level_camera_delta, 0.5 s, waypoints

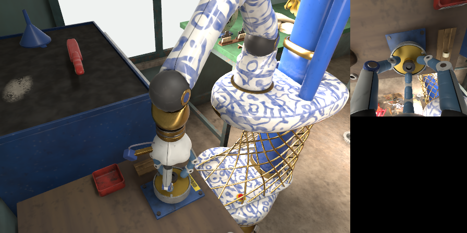R -9 499 372, 1 100 1, 18 -1 98, 42, tips 0 -28 147, 25 15 147, -26 14 146. Camera 1366, 0 64 77, 100 0 0

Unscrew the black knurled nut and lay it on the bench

R500500501500530501484t500509500i493496500m507496500
